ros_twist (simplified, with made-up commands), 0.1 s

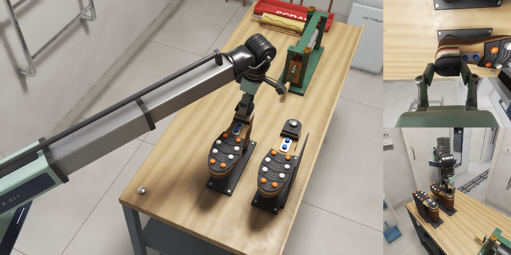R 775 558 229, -8 3 -100, -31 -95 0, 58. Base. Camera 740 -410 1210, -10 65 -75, 99 13 -1

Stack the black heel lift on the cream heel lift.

twist: {linear: {x: -0.002, y: 0.001, z: -0.027}, angular: {x: 0.00, y: 0.00, z: 0.00}}
gripper: {position: 0.049}
cmd_vel: {linear: {x: 0.000, y: 0.000}, angular: {z: 0.00}}
